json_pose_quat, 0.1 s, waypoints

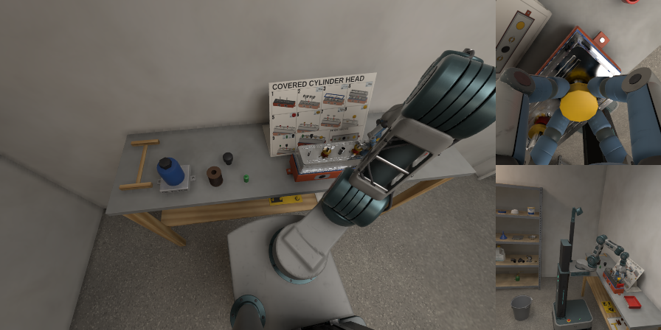R 355 -404 149, -2 0 -100, -100 10 1, 34, tips 0 -26 156, 27 0 156, 0 27 157, -26 0 156. Base. Head -10 58. Camera 8 151 696, 52 -9 -85, -17 -99 0
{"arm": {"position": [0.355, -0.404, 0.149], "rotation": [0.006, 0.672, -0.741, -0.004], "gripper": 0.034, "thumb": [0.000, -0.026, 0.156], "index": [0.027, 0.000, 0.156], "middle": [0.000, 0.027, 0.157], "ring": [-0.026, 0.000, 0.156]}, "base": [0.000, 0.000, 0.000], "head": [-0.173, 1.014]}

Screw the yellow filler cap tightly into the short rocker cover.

{"arm": {"rotation": [0.006, 0.587, -0.809, -0.005], "gripper": 0.020, "thumb": [0.000, -0.010, 0.148], "index": [0.001, 0.000, 0.144], "middle": [0.001, -0.003, 0.140], "ring": [-0.002, 0.000, 0.144]}, "base": [0.000, 0.000, -0.001], "head": [-0.173, 1.008]}
